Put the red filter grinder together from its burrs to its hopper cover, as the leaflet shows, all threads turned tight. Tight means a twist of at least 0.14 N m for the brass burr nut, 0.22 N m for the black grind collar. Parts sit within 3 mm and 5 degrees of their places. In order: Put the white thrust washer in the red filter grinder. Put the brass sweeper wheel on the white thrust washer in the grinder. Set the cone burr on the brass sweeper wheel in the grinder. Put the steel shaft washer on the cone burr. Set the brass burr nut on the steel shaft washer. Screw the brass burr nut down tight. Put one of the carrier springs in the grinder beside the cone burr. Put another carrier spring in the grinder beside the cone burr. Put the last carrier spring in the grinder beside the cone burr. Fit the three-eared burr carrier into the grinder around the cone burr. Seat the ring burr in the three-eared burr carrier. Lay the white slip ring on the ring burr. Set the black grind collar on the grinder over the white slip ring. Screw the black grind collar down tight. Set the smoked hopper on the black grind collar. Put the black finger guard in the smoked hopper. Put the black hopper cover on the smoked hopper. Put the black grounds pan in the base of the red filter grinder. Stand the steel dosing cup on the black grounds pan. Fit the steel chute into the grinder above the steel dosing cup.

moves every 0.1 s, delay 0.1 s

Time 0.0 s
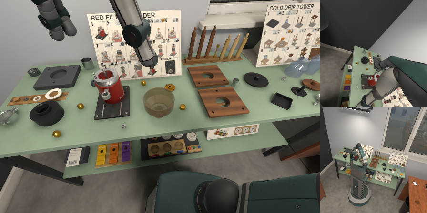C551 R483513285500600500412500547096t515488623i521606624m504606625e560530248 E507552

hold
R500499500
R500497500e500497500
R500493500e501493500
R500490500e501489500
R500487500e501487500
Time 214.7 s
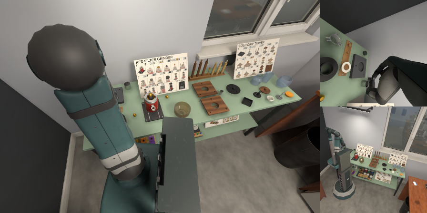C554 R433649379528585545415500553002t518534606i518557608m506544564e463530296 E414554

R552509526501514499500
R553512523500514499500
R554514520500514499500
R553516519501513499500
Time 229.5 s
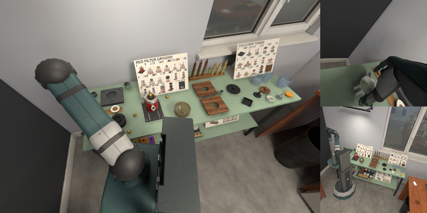C554 R383702360496600509426491567055t515499625i515595625m507544574e422565328 E414554

R497500499507486491500
R498501499507487492500
R498501499507487492500
R498501499507487492500
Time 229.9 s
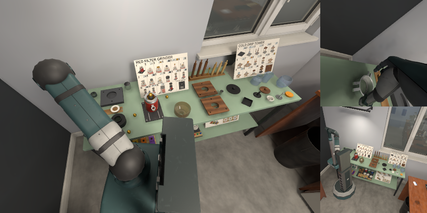C554 R383702361506598520413495549055t515499625i515595625m507544574e421565326 E414554

R498502499506488493500
R499507500504492495500
R500512500503495497500
R500509500
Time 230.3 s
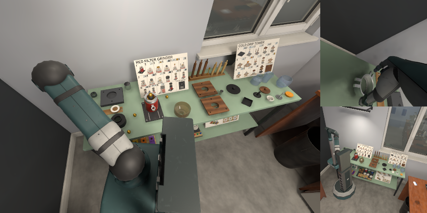C554 R383704361511595529406500535055t515499625i515595625m507544574e420566326 E414554

hold
hold
Rt500504500i500495500
hold
Ri500495500
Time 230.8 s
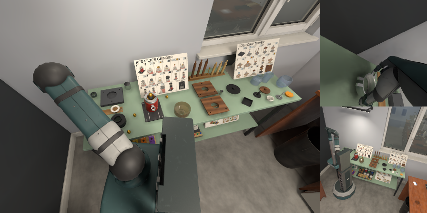C554 R383705361511595530406500534054t515500625i515594625m507544574e419568327 E414554

Rt500503500i500495500
Rt500503500i500495500
Rt500503500i500495500
Rt500502500i500497500
Rt500507500i500493500m500500498
Rt501513500i501488500m500500497
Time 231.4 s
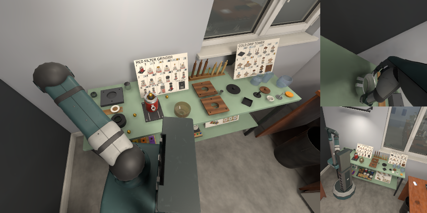C554 R383705361511595530406500534047t515504625i515587625m507544574e419568327 E414554

Ri501487500m500500497
Rt501514500i501486500m500500497
Rm500500497
Rm500500497
